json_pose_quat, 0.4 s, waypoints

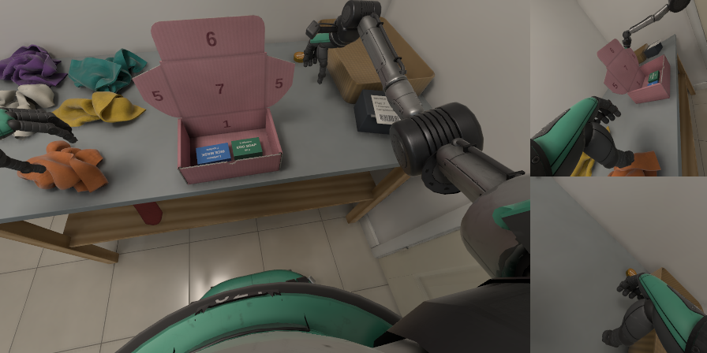R 711 -303 866, 0 0 -100, 99 13 0, 75, tips 15 1 124, 21 92 125, 4 91 126, -13 93 121, -27 93 108. L 452 333 933, 19 -27 -94, -55 77 -33, 67, tips 15 -6 124, 21 -88 125, 4 -88 125, -12 -88 122, -27 -90 109. Base. Camera 122 -15 1284, 49 -12 -86, -20 -98 2
{"right": {"position": [0.711, -0.303, 0.866], "rotation": [0.003, -0.658, -0.753, -0.001], "gripper": 0.075, "thumb": [0.015, 0.001, 0.124], "index": [0.021, 0.092, 0.125], "middle": [0.004, 0.091, 0.126], "ring": [-0.013, 0.093, 0.121], "little": [-0.027, 0.093, 0.108]}, "left": {"position": [0.452, 0.333, 0.933], "rotation": [0.052, -0.299, 0.939, -0.162], "gripper": 0.067, "thumb": [0.015, -0.006, 0.124], "index": [0.021, -0.088, 0.125], "middle": [0.004, -0.088, 0.125], "ring": [-0.012, -0.088, 0.122], "little": [-0.027, -0.090, 0.109]}, "base": [0.000, 0.000, 0.000]}

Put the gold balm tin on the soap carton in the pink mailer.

{"right": {"thumb": [0.015, 0.002, 0.124], "index": [0.021, 0.091, 0.125], "middle": [0.004, 0.092, 0.126], "little": [-0.027, 0.094, 0.108]}, "left": {"middle": [0.004, -0.089, 0.125], "ring": [-0.012, -0.087, 0.122]}, "base": [0.031, -0.036, 0.041]}
